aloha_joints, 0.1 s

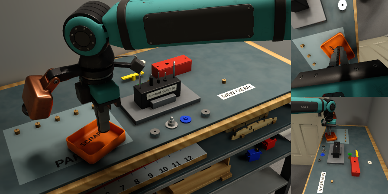R joints -50 17 82 0 81 -42, 554 593 68, 0 0 -100, -100 -4 0, 7. Camera 6 755 520, 74 -36 -56, -45 -89 -2
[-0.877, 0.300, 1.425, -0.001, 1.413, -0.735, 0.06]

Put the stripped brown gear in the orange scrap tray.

[-0.879, 0.300, 1.435, -0.001, 1.403, -0.733, 0.00]
